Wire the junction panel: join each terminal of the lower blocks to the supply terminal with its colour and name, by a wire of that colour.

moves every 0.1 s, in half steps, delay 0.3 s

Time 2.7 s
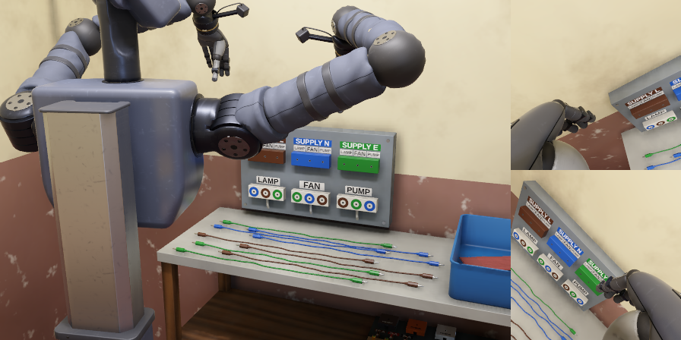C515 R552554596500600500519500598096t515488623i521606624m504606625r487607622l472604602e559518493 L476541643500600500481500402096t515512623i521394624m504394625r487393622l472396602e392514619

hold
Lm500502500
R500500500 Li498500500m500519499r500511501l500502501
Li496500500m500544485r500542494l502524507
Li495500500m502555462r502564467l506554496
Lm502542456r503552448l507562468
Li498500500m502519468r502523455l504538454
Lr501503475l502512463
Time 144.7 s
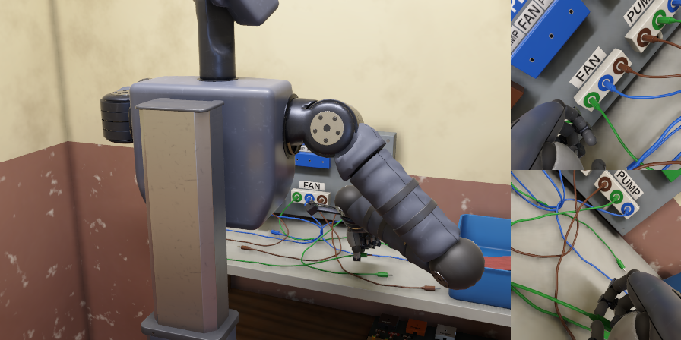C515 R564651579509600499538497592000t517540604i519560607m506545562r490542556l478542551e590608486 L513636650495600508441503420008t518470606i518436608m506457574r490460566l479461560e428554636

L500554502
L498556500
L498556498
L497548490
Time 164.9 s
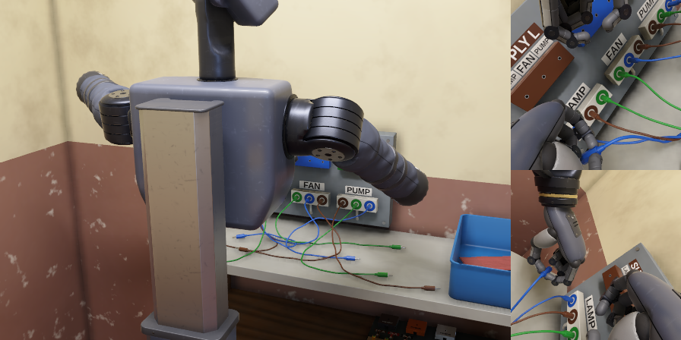C515 R518608651493594533433471568009t517530606i518564608m507544575r490540566l478539560e586597564 L488629657509599513423515438000t517463605i519444607m506455563r489457556l478458551e394547628

R573498424488534500500 L541470491503528494500
R575502424488534500500 L541470489503528494500
R573502424488532500500 L539470487503528494500
R573502424488532500500 L539470489503528494500
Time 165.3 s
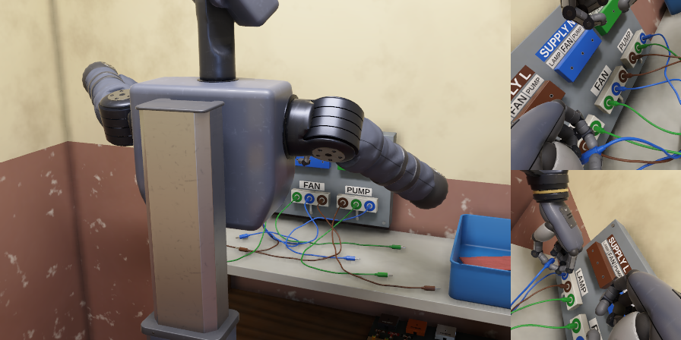C515 R531602636500596526454477585009t517530606i518564608m507544575r490540566l478539560e595596555 L497623654516598513413520456000t517463605i519444607m506455563r489457556l478458551e398542629

R575506428488534500500 L541474489503528496500
R576516436488534502500 L543476486503528496500
R570538447488532502500 L545478486503528494500
R557564458488530500500 L545478486503528494500
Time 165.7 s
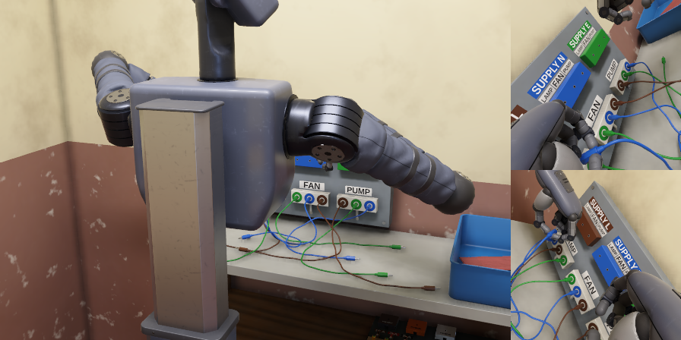C515 R547602619506598519476483596009t517530606i518564608m507544575r490540566l478539560e604593540 L506617652523597512406525476000t517463605i519444607m506455563r489457556l478458551e404535630

R538584467490526499500 L543482486503528494500
R515598472494520499500 L545482486505530493500
R499606480496516499500 L545486486505530493500
R497608490496514499500 L547488488503528496500
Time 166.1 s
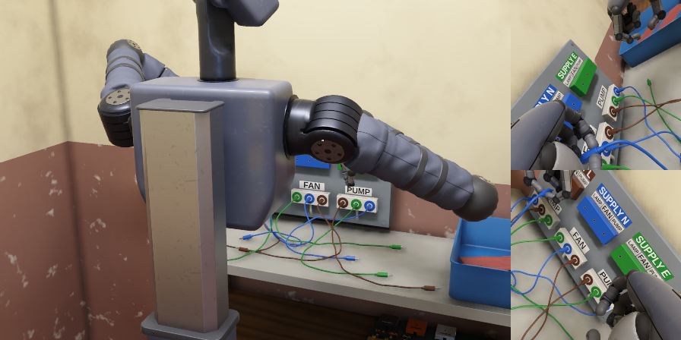C515 R561612608508599509500491600009t517530606i518564608m507544575r490540566l478539560e609591524 L516612649529595509405530497000t517463605i519444607m506455563r489457556l478458551e414528631

R500606498496514501500 L548496498503526496500
R500604500496514501500 L552508515503524496500
R500590500496512501500 L547518522501520496500e550538512
R498566500498508498500 L533518522501512496500e530542512
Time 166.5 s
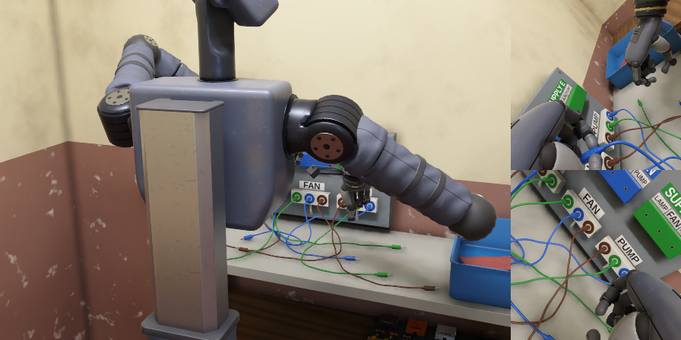C515 R561635604509599504512494599009t517530606i518564608m507544575r490540566l478539560e606598516 L526609646535594505408533519000t517463605i519444607m506455563r489457556l478458551e425525632

R498538500 L516512516502506498500e513530508
R498516498500502500500 L505504505
L500500500
hold
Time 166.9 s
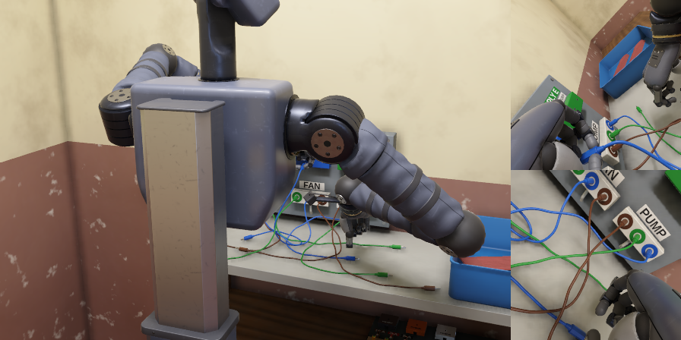C515 R562651604509600501519497598009t517530606i518564608m507544575r490540566l478539560e600606513 L534612649537593502411535530000t517463605i519444607m506455563r489457556l478458551e436531633

hold
hold
hold
hold
